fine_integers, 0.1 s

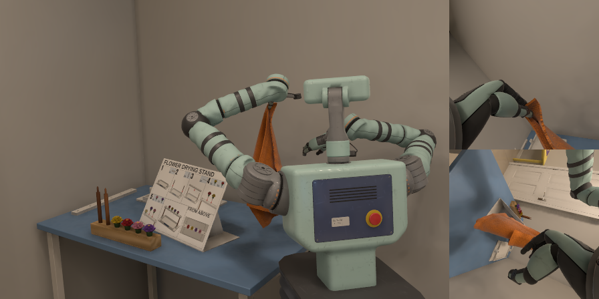R 423 -61 351, 81 -3 -58, 2 100 -1, 23, tips 13 13 104, 13 62 105, 5 37 62. L 491 73 525, 61 -11 -79, -79 -2 -61, 0, tips 11 -35 106, 14 -48 107, 5 -38 52. Base. Camera -1205 565 746, 96 -18 -21, -19 -98 -2
42271,-6073,35100,207,21957,-268,2344,1305,1333,10445,1314,6172,10548,500,3703,6233,49129,7327,52535,-18592,19026,-7508,0,1124,-3517,10560,1353,-4784,10668,528,-3824,5227,0,0,0

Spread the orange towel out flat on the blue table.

43079,-3297,33294,-489,20830,-952,2209,1301,1583,10479,1310,6270,10555,498,3733,6252,51996,3500,51866,-19802,17590,-7171,0,1549,-6098,9520,1845,-2003,9448,529,-3821,5213,-2,0,2
